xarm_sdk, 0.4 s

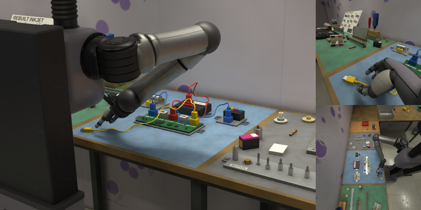R 281 123 35, -28 65 -70, 92 40 0, 19, tips 13 18 104, 13 61 105, 5 37 62, -8 34 55. Base. Camera -834 -946 611, 76 57 -32, 59 -81 -3
arm.set_servo_cartesian([281.3, 123.4, 34.9, 179.8, -45.2, 113.7])
arm.set_gripper_position(198)
arm.move_thumb(12.7, 17.6, 104.0)
arm.move_index(12.7, 61.2, 105.0)
arm.move_middle(5.0, 36.7, 62.3)
arm.move_ring(-8.3, 33.8, 55.5)
base.move(0.0, 0.0, 0.0)

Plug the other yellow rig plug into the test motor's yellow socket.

arm.set_servo_cartesian([267.4, 155.1, 12.6, 179.8, -45.2, 119.4])
arm.set_gripper_position(124)
arm.move_thumb(13.0, 23.2, 103.8)
arm.move_index(13.0, 54.3, 104.9)
arm.move_middle(5.0, 36.6, 60.7)
arm.move_ring(-8.3, 33.8, 54.0)
base.move(-0.1, 0.2, 0.0)
